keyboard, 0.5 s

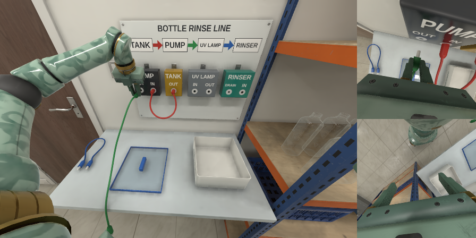R 257 116 47, 0 100 0, -88 0 48, 110. L -194 218 529, 0 94 35, 100 3 -7, 17. Base. Head 29 34. Camera 1389, 0 57 82, 100 0 0

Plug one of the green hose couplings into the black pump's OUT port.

L> x17
